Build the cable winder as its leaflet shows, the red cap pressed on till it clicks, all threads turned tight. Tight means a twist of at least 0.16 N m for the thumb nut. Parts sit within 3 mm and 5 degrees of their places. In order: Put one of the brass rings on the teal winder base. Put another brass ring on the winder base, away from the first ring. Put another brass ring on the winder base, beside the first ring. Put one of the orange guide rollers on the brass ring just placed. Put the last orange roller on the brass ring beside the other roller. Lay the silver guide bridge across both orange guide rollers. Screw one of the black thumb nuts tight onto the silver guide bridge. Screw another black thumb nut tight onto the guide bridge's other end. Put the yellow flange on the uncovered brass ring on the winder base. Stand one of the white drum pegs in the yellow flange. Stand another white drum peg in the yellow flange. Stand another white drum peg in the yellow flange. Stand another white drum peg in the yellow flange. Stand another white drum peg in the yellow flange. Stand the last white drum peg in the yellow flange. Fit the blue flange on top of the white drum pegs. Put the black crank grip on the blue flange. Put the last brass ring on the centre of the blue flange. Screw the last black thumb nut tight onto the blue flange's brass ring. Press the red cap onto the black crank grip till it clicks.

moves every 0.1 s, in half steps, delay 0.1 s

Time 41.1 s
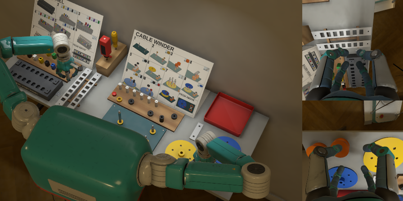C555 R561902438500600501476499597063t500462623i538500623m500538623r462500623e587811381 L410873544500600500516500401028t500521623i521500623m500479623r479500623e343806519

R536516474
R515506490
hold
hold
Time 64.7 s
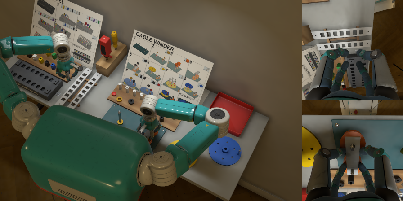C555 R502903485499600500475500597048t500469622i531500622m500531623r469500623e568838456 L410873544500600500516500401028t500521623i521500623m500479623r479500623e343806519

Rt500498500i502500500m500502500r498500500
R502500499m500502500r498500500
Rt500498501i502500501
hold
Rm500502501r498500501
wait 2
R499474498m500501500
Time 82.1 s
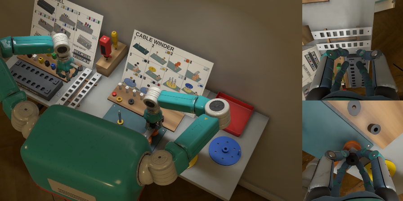C555 R506899492500600500579500439026t500480624i520500623m500520623r480500624e567826458 L410873544500600500516500401028t500521623i521500623m500479623r479500623e343806520

R499498498500544500500t500508496i491500496r512500495
R499496498500590500500t500506497i493500497m500492496r509500496
R499496498500614500500r509500496
R500496500499618498500t500506497
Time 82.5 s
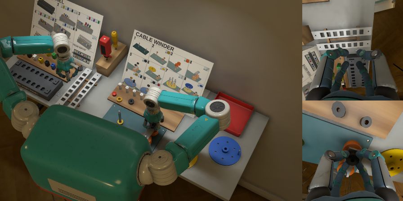C555 R506899492500600500535500406024t500481623i519500622m500519622r481500623e568828458 L410873544500600500516500401028t500521623i521500623m500479623r479500623e343806520

R500496500501620497500
R499496498501620497500
R499496498502618499500e503508496
R500496500500618500500
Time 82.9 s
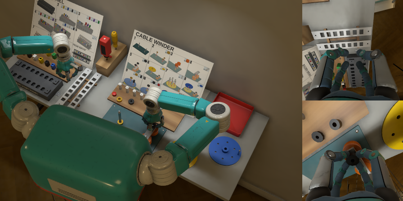C555 R506900492500600500448500414024t500481622i519500622m500519622r481500623e568831457 L410873544500600500516500401028t500521623i521500623m500479623r479500623e343806520

R500496500499618498500
R499496498499620498500
R499496498501618497500e500508500
R502496499501618497500
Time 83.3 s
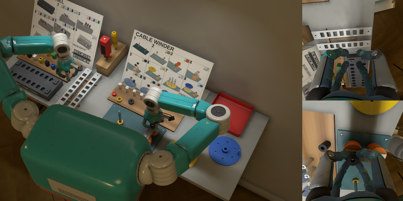C555 R506900492500600500401500486024t500482622i519500622m500519622r481500623e568833456 L410873544500600500516500401028t500521623i521500623m500479623r479500623e343806520

R500496500502618499500
R500496500502618499500
R501496497500618500500t500507497i491500496m500490496r511500495
R500496500499618498500t500508497i490500496m500489495r512500495
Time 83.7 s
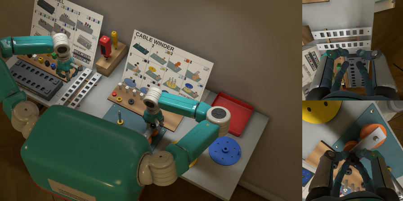C555 R506900492500600500426500568024t500481622i519500622m500519622r482500623e569837455 L410873544500600500516500401028t500521623i521500623m500479623r479500623e343806520

R502496499499618498500t500507497i491500496m500490496r511500495e497510499
R501496497502618499500t500508496i490500495m500489495r512500494
R501496497502620499500t500507497i491500496m500491496r510500495
R501496497499618498500t500508496i490500495m500489495r512500494
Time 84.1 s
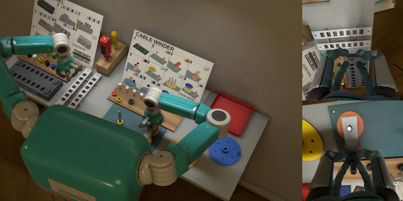C555 R506900492500600500506500600023t500482622i519500622m500519622r482500622e569840455 L410873544500600500516500401028t500521623i521500623m500479623r479500623e343806520

R500496500499618498500t500509496i489500495m500488494r513500494
R502496499502618499500
R501496497502618499500t500508497i491500497m500490496r511500495
R501496497499620498500t500507497i492500497m500492497r509500496e498516496
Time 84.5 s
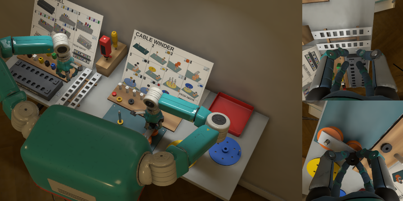C555 R506900492500600500581500558023t500481623i519500622m500518622r482500622e568845453 L410873544500600500516500401028t500521623i521500623m500479623r479500623e343806520

R502496499499620498500t500503499i497500499m500497499r504500499
R501496497501614497500t500499500i501500500m500501500r499500500
R501498497502574499500t500498500i502500500m500502500r498500500
R499498498500528500500t500497500i503500500m500503500r497500500
